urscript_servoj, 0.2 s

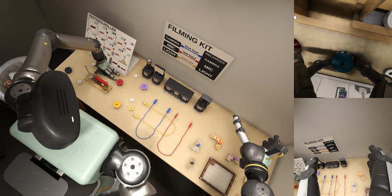R joints 87 133 -58 128 -41 20 -154, 399 -536 600, 92 9 -39, 2 -98 -20, 126, tips 0 -75 145, 23 74 147, 0 74 147, -23 74 147. L joints 79 40 -124 72 -45 8 40, 550 336 10, 0 -8 -100, -6 99 -8, 50, tips 0 33 130, 23 -102 130, 0 -34 133, -23 -101 131. Torso joints 858. Base. Camera 64 -264 1217, 36 17 -92, 52 -86 4
servoj([1.5214, 2.3193, -1.0131, 2.2359, -0.7197, 0.3478, -2.6933]) # right
rq_move(0) # right
set_thumb([0.000, -0.075, 0.145]) # right
set_index([0.023, 0.074, 0.147]) # right
set_middle([0.000, 0.074, 0.147]) # right
set_ring([-0.023, 0.074, 0.147]) # right
servoj([1.3866, 0.7009, -2.1671, 1.2534, -0.7932, 0.1322, 0.6936]) # left
rq_move(154) # left
set_thumb([0.000, 0.033, 0.130]) # left
set_index([0.023, -0.102, 0.130]) # left
set_middle([0.000, -0.034, 0.133]) # left
set_ring([-0.023, -0.101, 0.131]) # left
set_torso([0.858])
set_base([0.000, 0.000, 0.0000])

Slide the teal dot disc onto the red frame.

servoj([1.3856, 0.7003, -2.1670, 1.2513, -0.7923, 0.1320, 0.6932]) # left
rq_move(182) # left
set_thumb([0.000, 0.036, 0.139]) # left
set_index([0.023, -0.099, 0.132]) # left
set_middle([0.000, -0.027, 0.133]) # left
set_ring([-0.023, -0.100, 0.132]) # left
